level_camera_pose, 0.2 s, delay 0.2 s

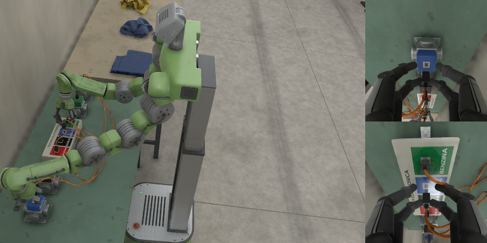R -476 1388 1406, -4 95 -30, 100 3 -4, 36, tips 18 -26 147, 18 26 146, -18 14 144, -18 -14 144. L -490 1347 891, 3 94 33, -100 2 5, 36, tips 18 26 146, 18 -26 147, -18 -15 144, -18 14 144. Base. Camera 1502, 8 68 73, 99 -12 0
R381847602496595470600503496036t500500500i500500500m500500500r500500500 L377837473503594533400502505036t500500500i500500500m500500500r500500500 B500500500

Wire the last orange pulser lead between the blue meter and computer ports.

R381847602495595469600504496036m500481491r500519491 L377837473503595532400501504036m500519491r500481491
